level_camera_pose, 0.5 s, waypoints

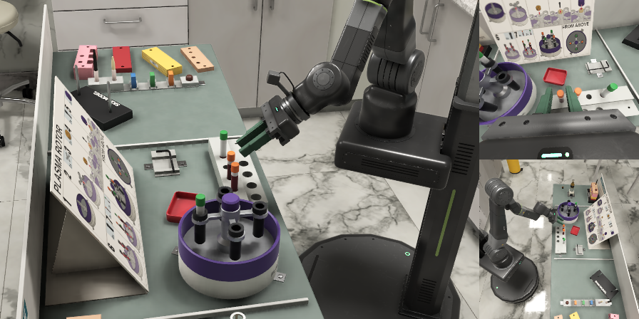R 39 775 1198, -75 65 -12, -15 1 99, 26. Base. Camera 932, 2 56 83, 100 -4 0
R510694550425565488485501599026 B500500500

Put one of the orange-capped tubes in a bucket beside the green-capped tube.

R506705549424564488485500599026
